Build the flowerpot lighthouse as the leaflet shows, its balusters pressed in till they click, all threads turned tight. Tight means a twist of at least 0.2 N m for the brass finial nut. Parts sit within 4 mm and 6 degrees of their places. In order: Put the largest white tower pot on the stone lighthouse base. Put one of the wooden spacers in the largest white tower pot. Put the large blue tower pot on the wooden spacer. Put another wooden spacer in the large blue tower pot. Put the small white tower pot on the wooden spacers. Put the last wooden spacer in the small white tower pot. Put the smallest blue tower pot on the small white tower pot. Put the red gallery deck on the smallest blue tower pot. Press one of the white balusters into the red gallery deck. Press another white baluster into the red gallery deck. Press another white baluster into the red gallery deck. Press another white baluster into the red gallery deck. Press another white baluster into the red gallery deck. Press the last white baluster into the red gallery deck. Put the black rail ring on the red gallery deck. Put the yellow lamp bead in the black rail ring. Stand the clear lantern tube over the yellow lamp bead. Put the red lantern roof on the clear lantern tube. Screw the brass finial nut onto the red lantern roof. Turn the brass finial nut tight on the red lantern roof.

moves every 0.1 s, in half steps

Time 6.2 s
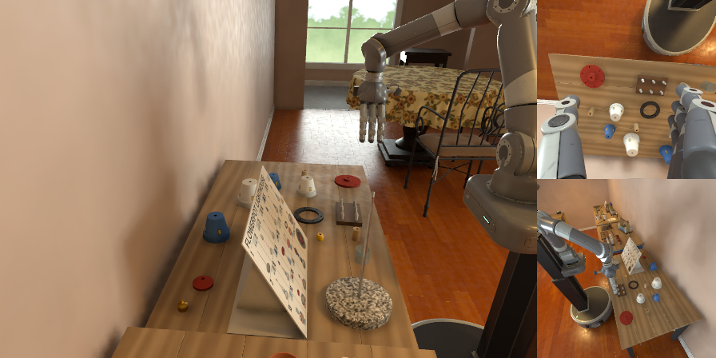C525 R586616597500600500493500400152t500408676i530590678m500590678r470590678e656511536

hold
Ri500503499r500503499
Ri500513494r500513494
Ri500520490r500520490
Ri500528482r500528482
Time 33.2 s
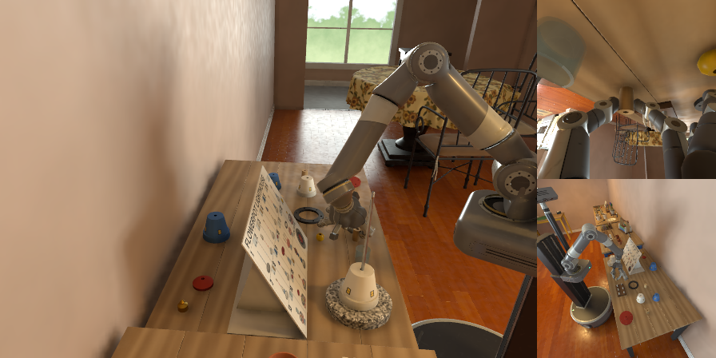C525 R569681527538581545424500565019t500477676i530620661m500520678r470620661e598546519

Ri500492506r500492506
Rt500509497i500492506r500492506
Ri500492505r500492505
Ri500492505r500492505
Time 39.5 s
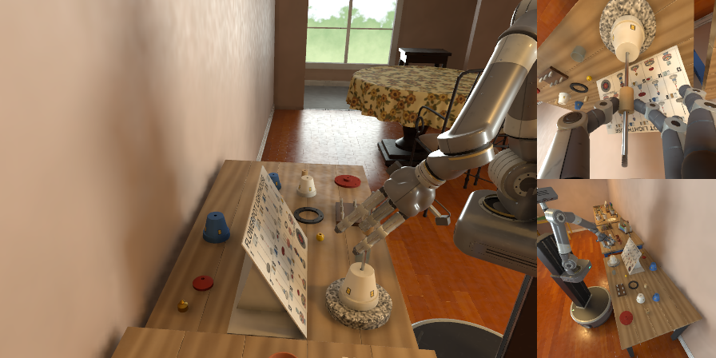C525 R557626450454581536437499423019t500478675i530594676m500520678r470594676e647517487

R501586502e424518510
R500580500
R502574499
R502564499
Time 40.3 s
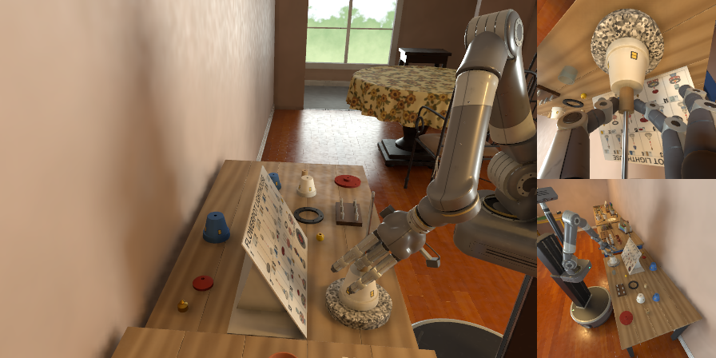C525 R557651450454581536437499422019t500478675i530594676m500520678r470594676e622525487

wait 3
Rt500507498m500489496
Rt500502499m500496499
Rt500499500m500501500
Rt500498500m500502500
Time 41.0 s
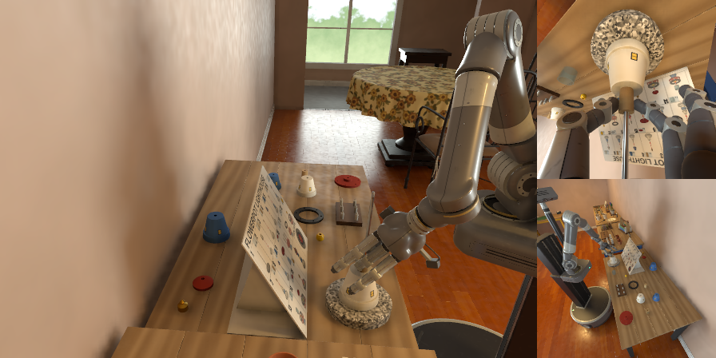C525 R557651450454581536437499422021t500476676i530594676m500521678r470594676e622525487

Rt500497500m500503500
Rt500496500m500504500
Rt500488500i500514493m500512500r500514493
Rt500480500i500517491m500519500r500517491
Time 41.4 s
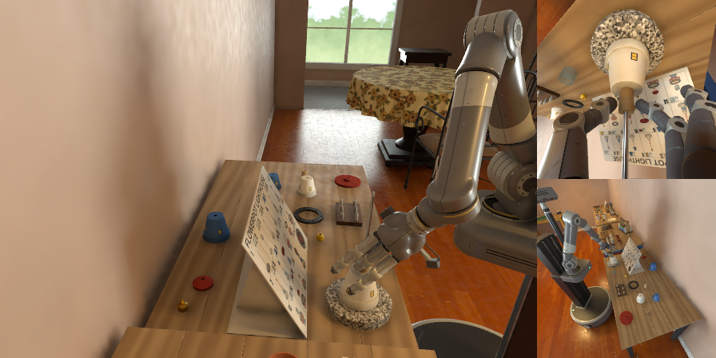C525 R557651450454581536437499422036t500469676i530601673m500529678r470601673e622525487

Rt500479500i500517490m500521500r500517490
Ri500516489r500516489
Ri500514490r500514490
Rt500496500i500511492r500511492
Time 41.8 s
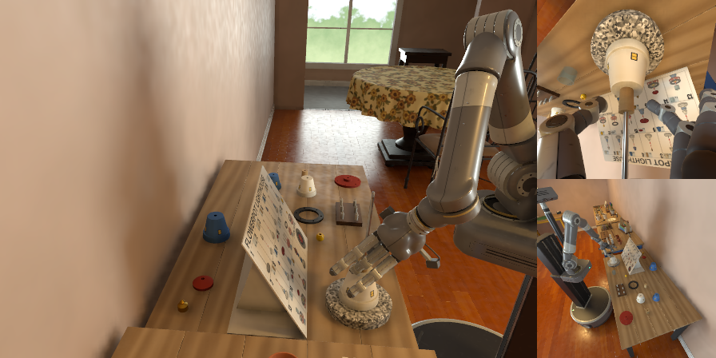C525 R557651450454581536437499422070t500452676i530621660m500546678r470621660e622525487

Ri500506495r500506495
Rm500501500
R502498499
R509490492i500502498r500502498
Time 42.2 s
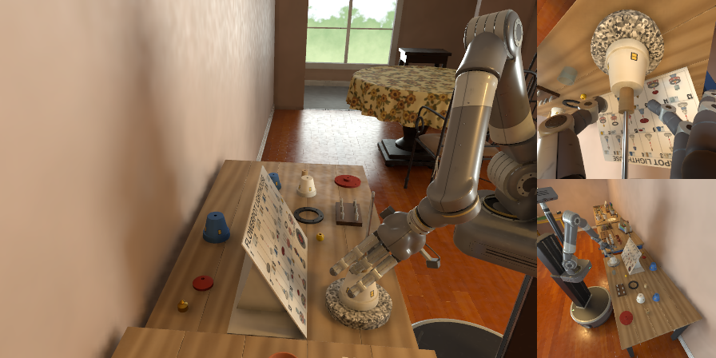C525 R557651450454581536437499422072t500451676i530622659m500547678r470622659e622525487

R517478485
R518460487
R511442496499500498500i500503497r500503497
R492426514499498498500
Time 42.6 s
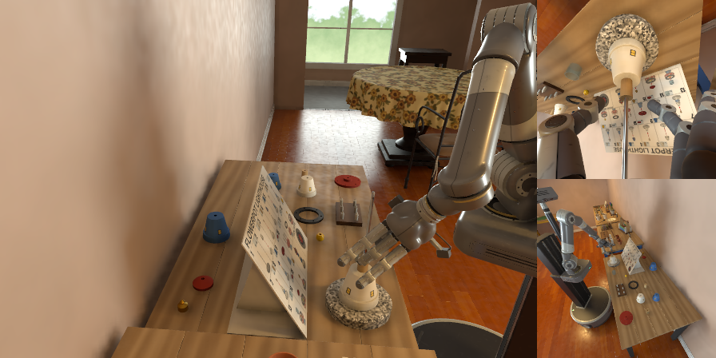C525 R560641448454581535438499422072t500451676i530623659m500547678r470623659e631521487

R473416530499498498500
R461412540496500498500
R456410547498500497500
R453414551498498497500
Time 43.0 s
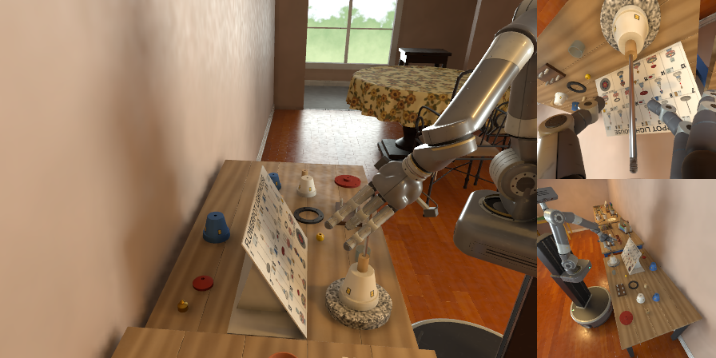C525 R552621457455583533439498421072t500451676i530622659m500547678r470622659e648517489

R452418552
R449420556499496498500
R448424561499492498500
R447434568499490498500
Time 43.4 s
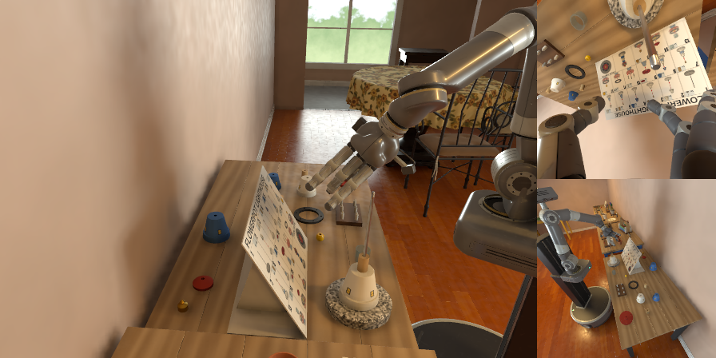C525 R540604470455584530442498418072t500451676i530622659m500547678r470622659e657516488

R447442576499490498500
R441454581499486498500
R438466583500482500500
R431478580500480500500
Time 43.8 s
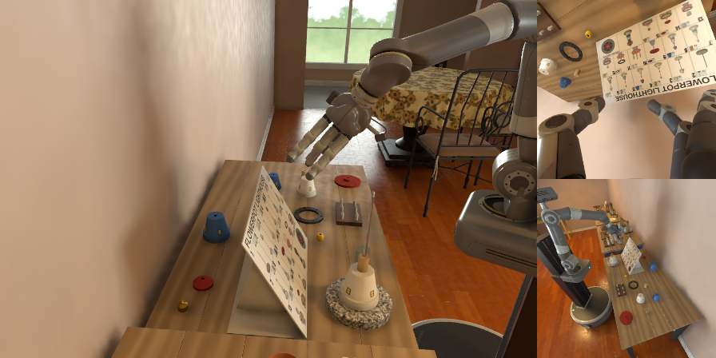C525 R527595487453585524452498412072t500451676i530622659m500547678r470622659e655516491

R424484575501480502500
R417490572501478502500
R415494569501478502500
R414496567501478502500e432520559
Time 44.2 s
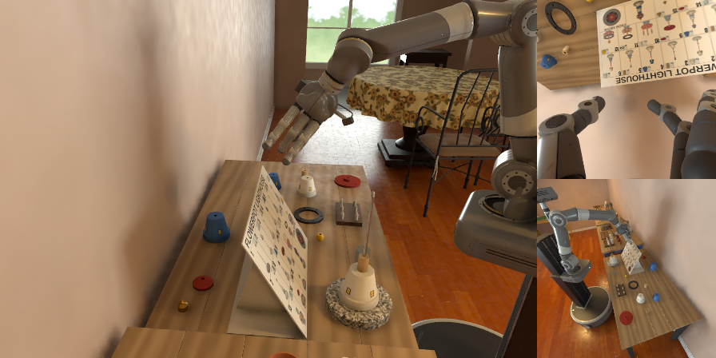C525 R508593503450585516468499405072t500451676i530622659m500547678r470622659e642518499

R412498564501478502500
R412500564501478502500
R410502560501476502500
R410508560500476504500
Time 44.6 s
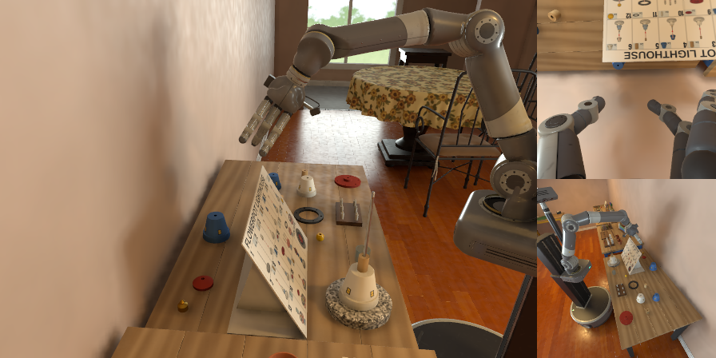C525 R488593516448585507485499401072t500451676i530622659m500547678r470622659e625526513

R410518560500476504500
R413532554500474504500
R417546549500472504500
R425562542500470504500
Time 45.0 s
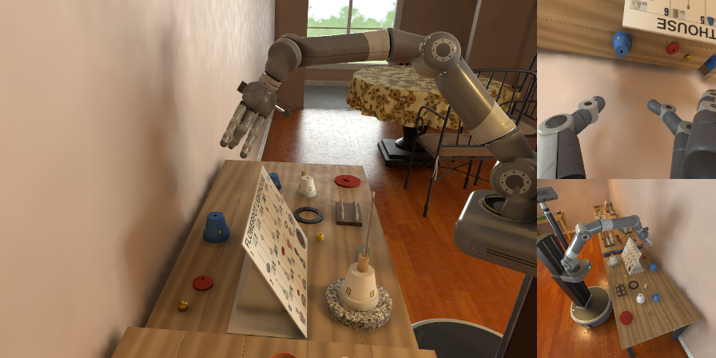C525 R470601528447585496506499400072t500451676i530622659m500547678r470622659e607541526

R434576534500470504500
R449590523501472506500
R462598514501474506500
R475602505499476505500
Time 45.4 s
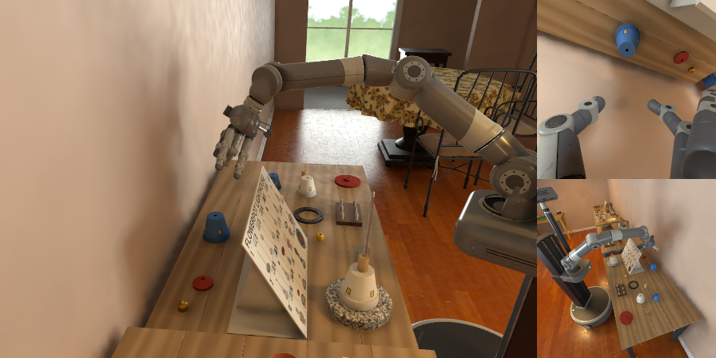C525 R460619533447583487524500403072t500451676i530622659m500547678r470622659e595558535

R484606500499478505500
R488608500500478504500
R490604499499480503500
R490596499498482504500
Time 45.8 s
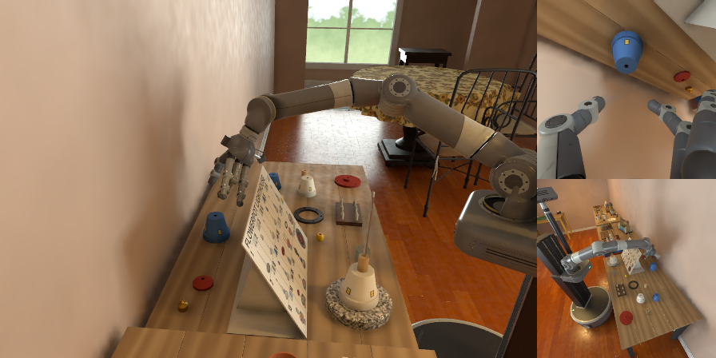C525 R456645532448582476542500409072t500451676i530622659m500547678r470622659e590572542

R492584498498484504500
R496570500499488503500
R496556500501492502500
R497540499
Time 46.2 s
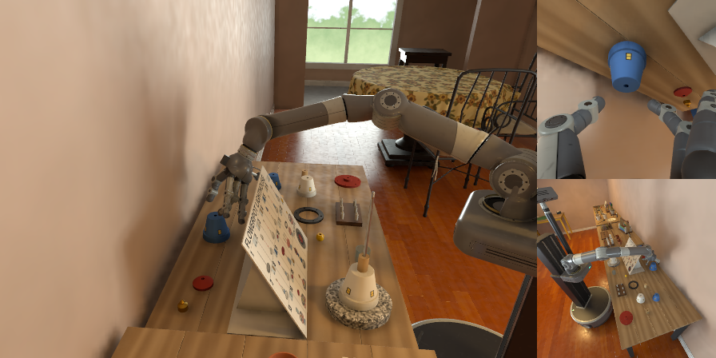C525 R455659532449581471549500413072t500451676i530622659m500547678r470622659e587583545

R499528498
R502516499
hold
hold
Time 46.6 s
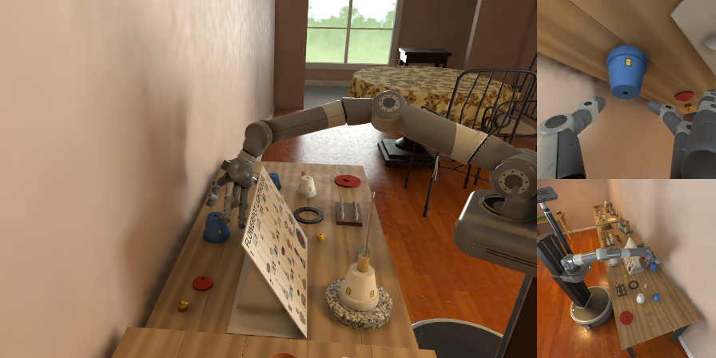C525 R455662532449581471549500413072t500451676i530622659m500547678r470622659e587585545

hold
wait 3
R499498503
hold
hold
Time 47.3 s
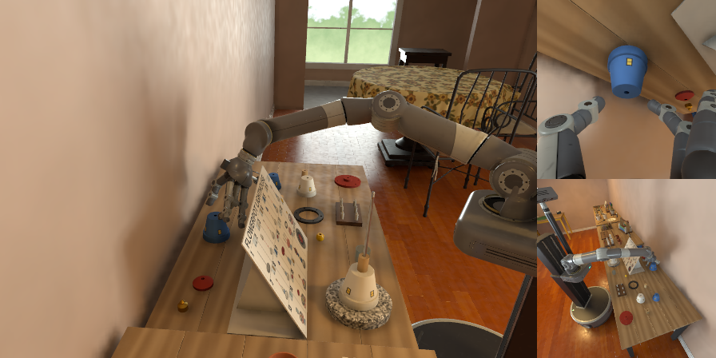C525 R455662532449581472549500413072t500451676i530622659m500547678r470622659e587585545

hold
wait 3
R500518500
R498534501
R498544501
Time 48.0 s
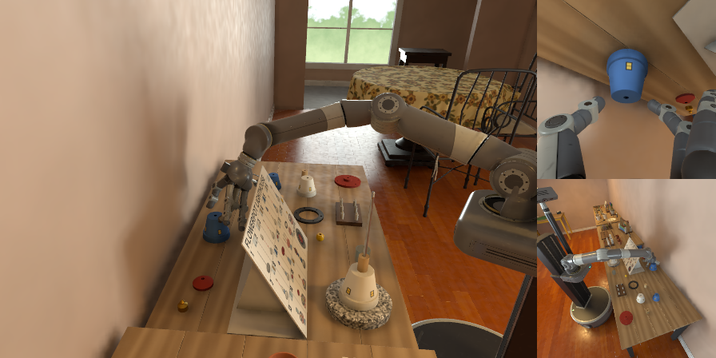C525 R455666532449581472549500413072t500451676i530622659m500547678r470622659e586587545

R500542500
R502532499
R500522500
R501512502
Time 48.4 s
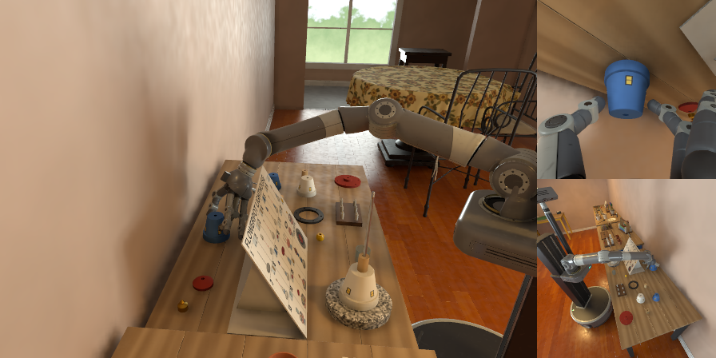C525 R455673532449581471549500413072t500451676i530622659m500547678r470622659e585591546

hold
hold
hold
Rt500505500i500502498m500495500r500502498
hold
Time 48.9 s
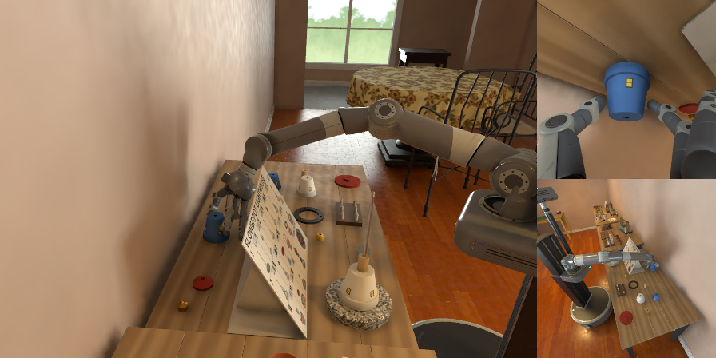C525 R455674533449581472549500413071t500452676i530622659m500546678r470622659e585591546

Rt500505500m500495500
Rt500505500i500503497m500495500r500503497
Rt500505500m500495500
Rt500505500m500495500
Rt500503499m500495499
Rt500507499i500500499m500488498r500500499
Rt500511498i500496503m500482496r500496503
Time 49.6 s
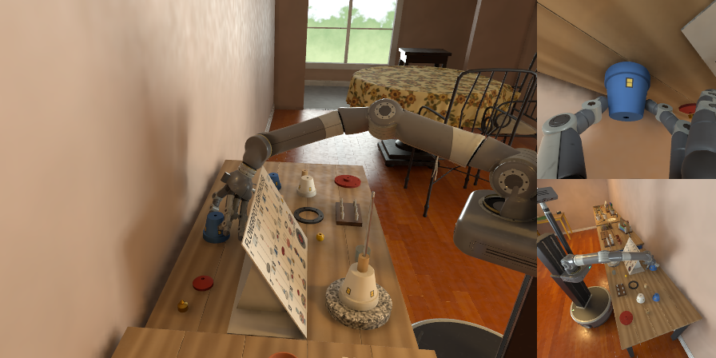C525 R455674533449581472549500413060t500457676i530620661m500540678r470620661e585591546

Rt500512498i500493505m500481496r500493505
Rt500513498i500494504m500481496r500494504
Ri500497502r500497502
Ri500499500r500499500
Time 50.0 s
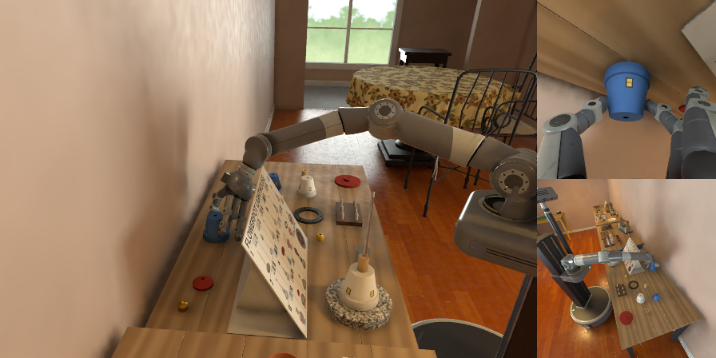C525 R455674533449581472549500413058t500458676i530607671m500539678r470607671e585591546

hold
hold
R500482500
R500462500
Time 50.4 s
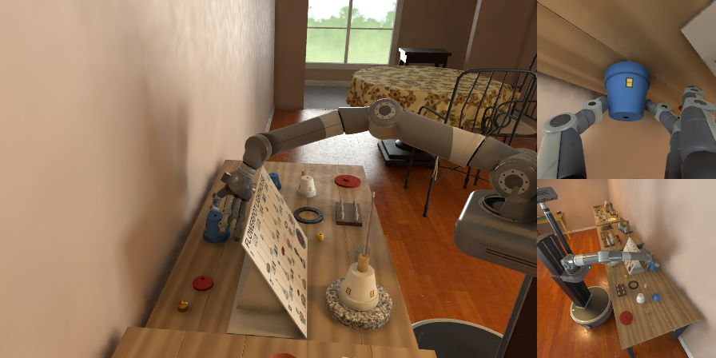C525 R455673532449581472549500413058t500458676i530602674m500539678r470602674e586591546

R501442497499500498500
R503430494501502497500
R501412490502504496500
R502400487502506496500e507450480
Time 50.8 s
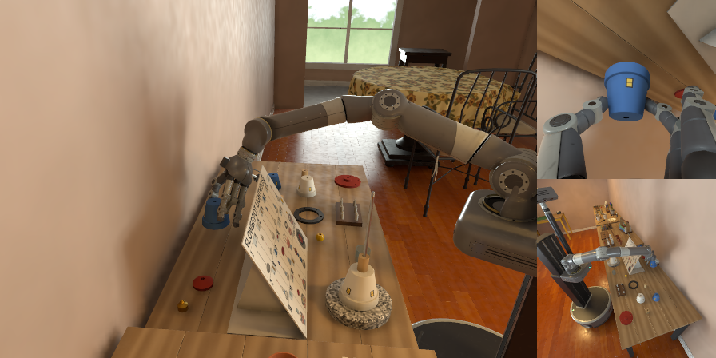C525 R455657531450582473548500412058t500458676i530602674m500539678r470602674e587582543

R502394487502506496500
R502394487501506495500
R506392483501508495500
R512396477501510495500
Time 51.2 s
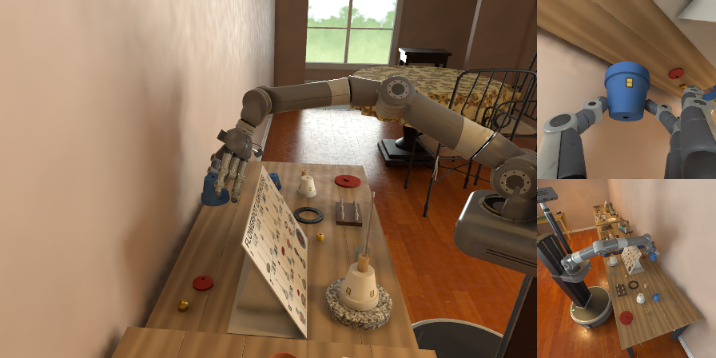C525 R456634528451584477543500410058t500458676i530602674m500539678r470602674e588571537

R519398473502514496500
R524400465502516496500
R531406458501520495500
R540412453501522495500
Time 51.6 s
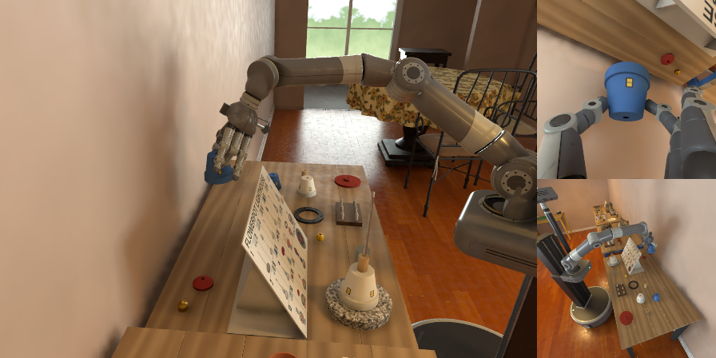C525 R461612521451586484531500405058t500458676i530602674m500539678r470602674e594556529

R547416449501526497500
R552422443501528497500
R559430442501530497500
R565438441499532498500
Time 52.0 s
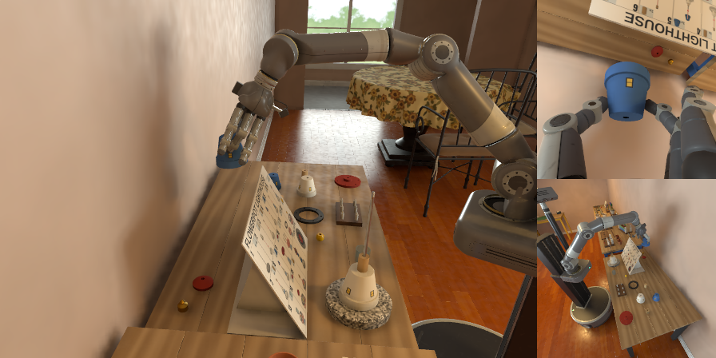C525 R472595509450587495510500400058t500458676i530602674m500539678r470602674e605540519

R572446441500534500500
R575450439502534499500
R576458436501536497500
R579464437499536498500
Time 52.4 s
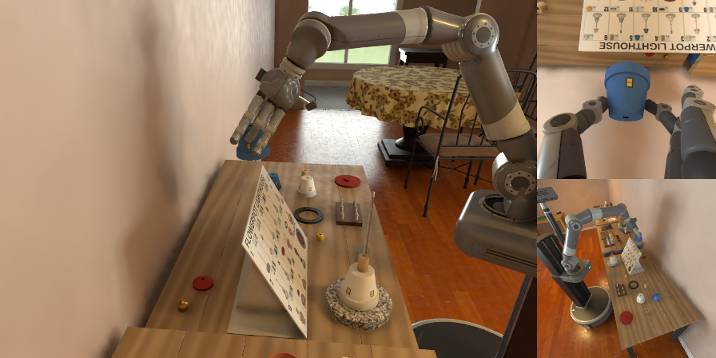C525 R489584496450586509483500401058t500458676i530602674m500539678r470602674e621527506

R581468440500536500500
R583470439500538500500
R583474437501538497500
R583478439501536497500
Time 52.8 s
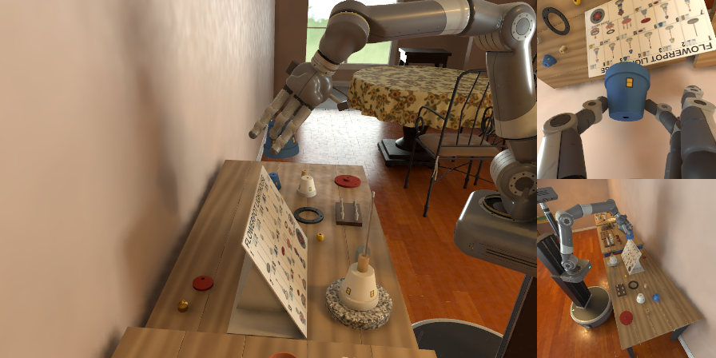C525 R507578483454586522456500410058t500458676i530602674m500539678r470602674e634520496

R584482438500534500500
R586484437501534502500
R588486436503534501500
R587492439502530499500
